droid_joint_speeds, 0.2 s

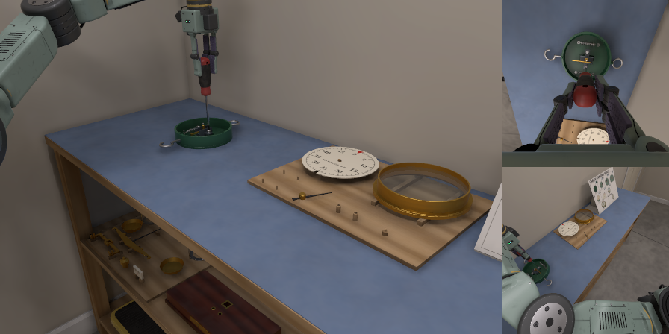R joints -49 113 89 57 71 103 -111, 817 194 210, 0 0 -100, 98 18 0, 31. Torso joints 618. Base. Camera 201 -767 444, 56 71 -42, 77 -63 -3

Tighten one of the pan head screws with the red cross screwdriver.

[-0.01, -0.02, 0.00, 0.01, 0.01, -0.02, 0.01, 0.82, 0.000, 0.000, 0.000, 0.00]
